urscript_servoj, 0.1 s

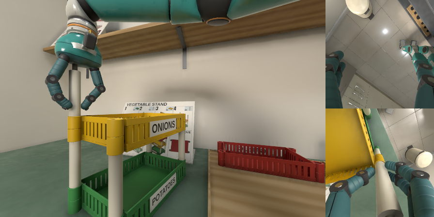R joints 121 30 -81 62 -67 93 125, 523 27 1100, -2 7 -100, -40 92 8, 17, tips 0 -17 144, 12 17 146, -12 17 146. L joints 99 134 -73 115 -66 101 -84, 234 522 1116, 0 0 -100, 0 -100 0, 126, tips 0 75 145, 12 -74 147, -12 -74 147. Torso joints 465. Base. Head -24 0. Camera 189 -37 1087, 91 -41 0, -41 -91 0
servoj([2.1060, 0.5287, -1.4125, 1.0889, -1.1696, 1.6169, 2.1862]) # right
rq_move(220) # right
set_thumb([0.000, -0.017, 0.144]) # right
set_index([0.012, 0.017, 0.146]) # right
set_middle([-0.012, 0.017, 0.146]) # right
servoj([1.7345, 2.3465, -1.2776, 2.0087, -1.1440, 1.7640, -1.4659]) # left
rq_move(0) # left
set_thumb([0.000, 0.075, 0.145]) # left
set_index([0.012, -0.074, 0.147]) # left
set_middle([-0.012, -0.074, 0.147]) # left
set_torso([0.465])
set_base([0.000, 0.000, 0.0000])
set_head([-0.4200, -0.0012])

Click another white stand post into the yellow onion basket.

servoj([2.1291, 0.5312, -1.4007, 1.0675, -1.1575, 1.6398, 2.1775]) # right
rq_move(186) # right
set_thumb([0.000, -0.026, 0.145]) # right
set_index([0.012, 0.026, 0.147]) # right
set_middle([-0.012, 0.027, 0.146]) # right
servoj([1.7347, 2.3478, -1.2776, 2.0094, -1.1438, 1.7640, -1.4666]) # left
set_head([-0.4207, 0.0007])
